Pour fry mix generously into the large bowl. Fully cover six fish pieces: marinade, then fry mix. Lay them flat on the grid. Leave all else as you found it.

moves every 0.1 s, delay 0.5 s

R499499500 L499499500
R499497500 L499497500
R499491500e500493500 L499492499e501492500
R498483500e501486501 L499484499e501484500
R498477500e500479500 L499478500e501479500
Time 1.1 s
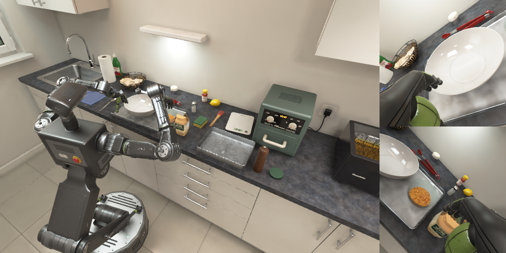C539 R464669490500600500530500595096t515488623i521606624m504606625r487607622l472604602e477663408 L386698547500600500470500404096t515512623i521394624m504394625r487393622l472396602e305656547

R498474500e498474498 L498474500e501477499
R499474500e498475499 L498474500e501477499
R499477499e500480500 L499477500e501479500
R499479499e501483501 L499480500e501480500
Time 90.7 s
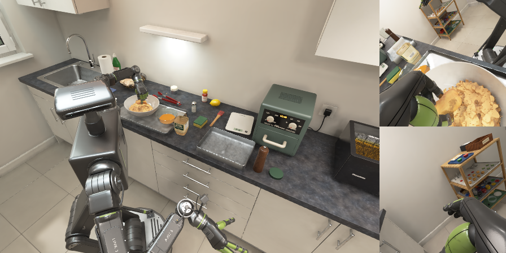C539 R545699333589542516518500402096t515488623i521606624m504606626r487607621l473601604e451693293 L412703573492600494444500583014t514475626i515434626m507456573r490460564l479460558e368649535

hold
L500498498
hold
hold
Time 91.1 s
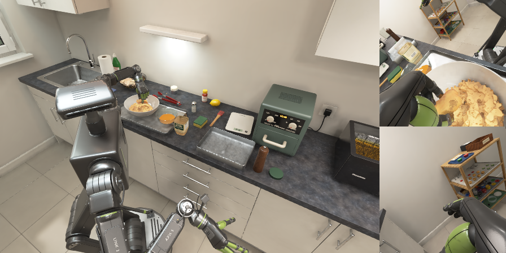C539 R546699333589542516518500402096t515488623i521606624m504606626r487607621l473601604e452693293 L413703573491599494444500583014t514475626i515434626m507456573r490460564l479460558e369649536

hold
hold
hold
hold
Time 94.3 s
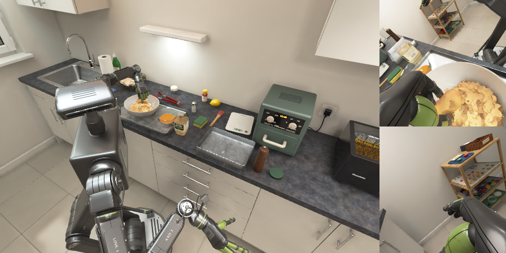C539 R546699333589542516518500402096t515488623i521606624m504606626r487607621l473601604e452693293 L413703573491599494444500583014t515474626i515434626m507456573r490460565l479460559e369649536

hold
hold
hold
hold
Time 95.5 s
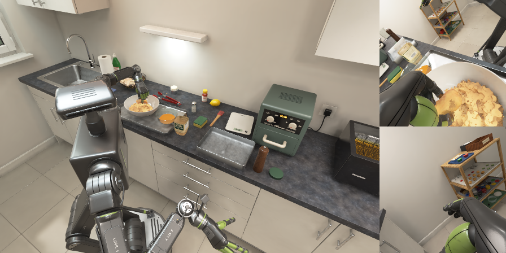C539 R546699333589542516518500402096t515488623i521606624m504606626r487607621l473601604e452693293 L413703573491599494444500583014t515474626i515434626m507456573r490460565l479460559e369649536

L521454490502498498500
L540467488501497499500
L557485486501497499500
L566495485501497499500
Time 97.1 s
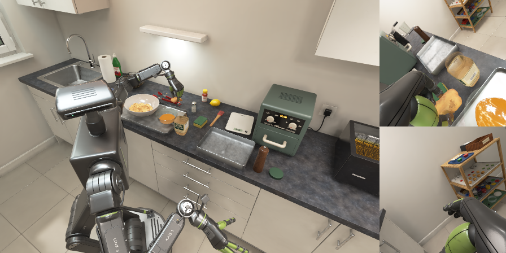C539 R546699333589543516518500402096t515488623i521606624m504606626r487607621l473601604e452693293 L482683544500600503432498573014t515474626i515434626m507456573r490460565l479460559e398655542

L551499457503496497500
L551498458503496497500
L551498457502496497500
L551499457502496497500
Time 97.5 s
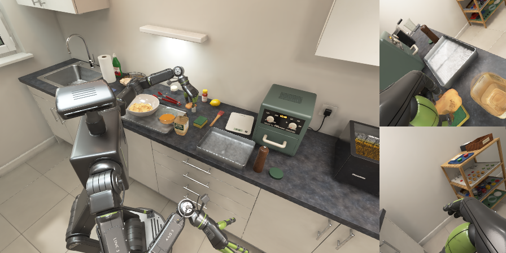C539 R546699333589543516518500402096t515488623i521606624m504606626r487607621l473601604e451693293 L506683526503600506427498569014t515474626i515434626m507456573r490460565l479460559e416657541

L552499458503496497500
L551499458503496497500
L551500458503496497500
L548505461503496497500e540491449
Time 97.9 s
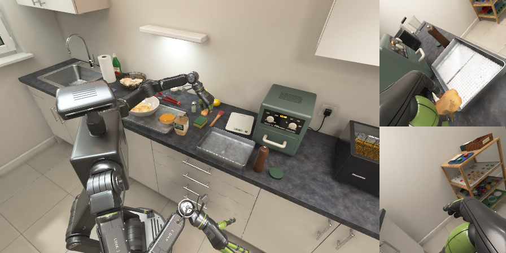C539 R546699333589543516518500402096t515488623i521606624m504606626r487607621l473601604e452693293 L530683507506599510423498564014t515474626i515434626m507456573r490460565l479460559e437656533

L543514465502497497500e531495450
L528528479501498497500
L513543492
L505550500
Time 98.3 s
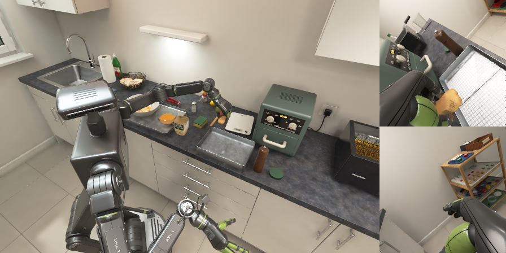C539 R546699332589543516518500402096t515488623i521606624m504606626r487607621l473601604e451693293 L553683488509599514419499559014t515474626i515434626m507456573r490460565l479460559e458654517

L502548501
L501541500
L501534499
L500525500
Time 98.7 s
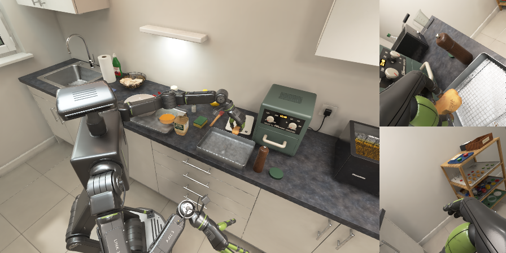C539 R546699332589543516518500402096t515488623i521606624m504606626r487607621l473601604e451693292 L569693475511598517417499556014t515474626i515434626m507456573r490460565l479460559e472653497

L498517500
L498508501
hold
hold
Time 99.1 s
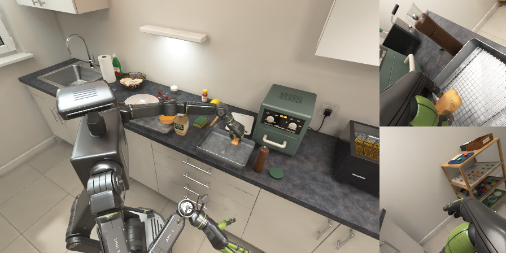C539 R546699333589543516518500402096t515488623i521606624m504606626r487607621l473601604e451693293 L571711475511598517417500556014t515474626i515434626m507456573r490460565l479460559e472664494

L498499500
hold
hold
hold
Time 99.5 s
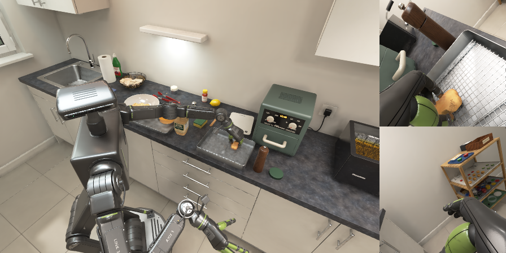C539 R546699332589543516518500402096t515488623i521606624m504606626r487607621l473601604e451693292 L571720474512598517417500556014t515474626i515434626m507456573r490460565l479460559e472668493

hold
hold
Lt500494499
Lt500499499i500500499
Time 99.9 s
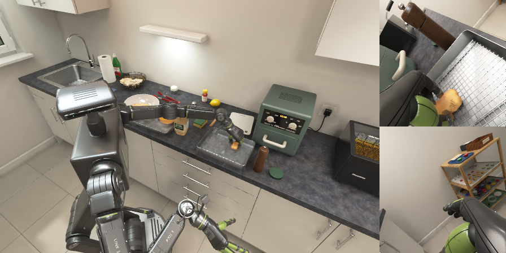C539 R546699332589543516518500402096t515488623i521606624m504606626r487607621l473601604e451693292 L571720474512598517417500556014t515474626i515434626m507456573r490460565l479460559e472668492

Lt500506499i500493499m499500501
Lt500510499i500489499r500500501l500501501
Lt500509499i500489500m500500501
Li500493500
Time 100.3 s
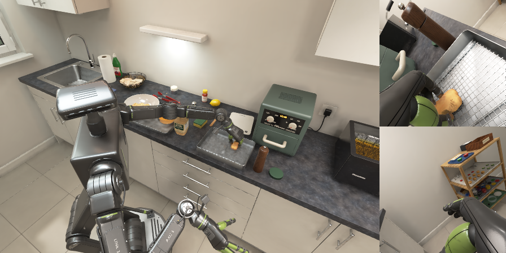C539 R546699332589543516518500402096t515488623i521606624m504606626r487607621l473601604e451693292 L571720474512598517417500556014t515474626i515434626m507456573r490460565l479460559e472668492

Lt501502500i500498500
hold
hold
hold
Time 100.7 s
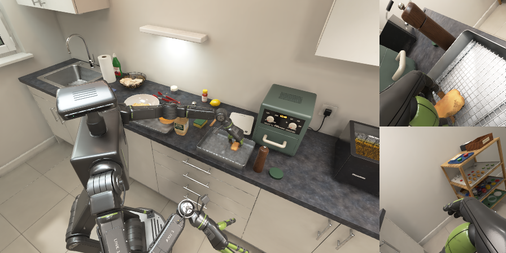C539 R546699332589543516518500402096t515488623i521606624m504606626r487607621l473601604e451693292 L571720474512598517417500556025t514481625i515426625m506456573r491460566l479461559e472668493

L498497501
L498488501
L498477501500499500500
L498466500501497501500
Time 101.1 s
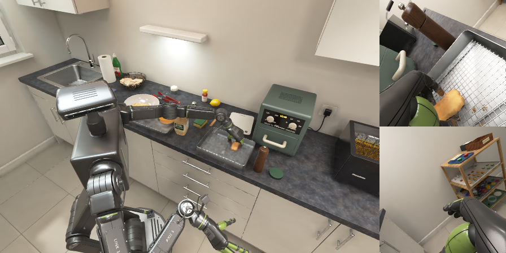C539 R546699332589543516518500402096t515488623i521606624m504606626r487607621l473601604e451693292 L571720474512598517417500556031t515485624i515422625m507456574r491460566l479461560e472668493

L496459502501494501500e502475504
L490453508501490501500
L481455519501488502500
L468470533501487503500
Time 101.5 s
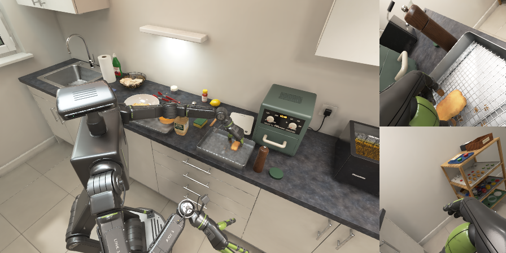C539 R546699332589543516518500402096t515488623i521606624m504606626r487607621l473601604e451693292 L571717474512598517417500556031t515485625i515422625m507456574r491460566l479461560e472667493

L458485545501487503500
L455493549501488502500
L454494548500489502500e464498541
L454495547500489503500e461496536
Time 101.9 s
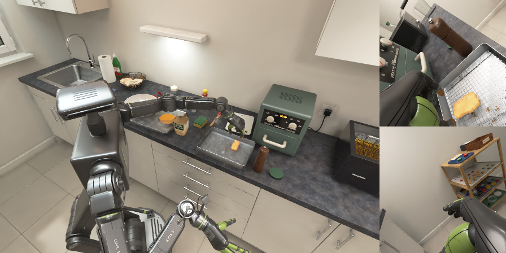C539 R546699332589543516518500402096t515488623i521606624m504606626r487607621l473601604e451693292 L568699477508598520411498546031t515485625i515422625m507456574r491460566l479461560e472658497

L455494548501489503500e461496531
L455494548501488503500
L455494548501488503500
L455494548501489503500
